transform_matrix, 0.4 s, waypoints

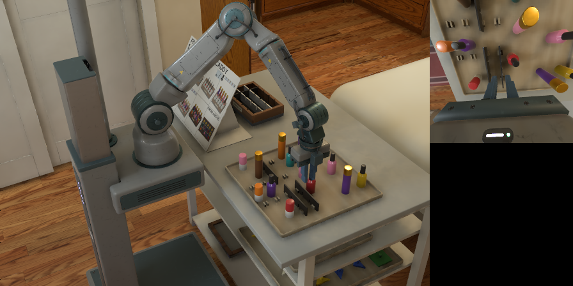R 448 -318 105, 0 0 -100, 100 0 0, 18. Camera -311 -1344 1161, 33 74 -59, 90 -44 -5
matrix: 0.001 1.000 0.001 0.448 1.000 -0.001 0.005 -0.318 0.005 0.001 -1.000 0.105; gripper: 0.018

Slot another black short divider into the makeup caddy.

matrix: 0.000 1.000 -0.003 0.447 1.000 0.000 0.005 -0.316 0.005 -0.003 -1.000 0.037
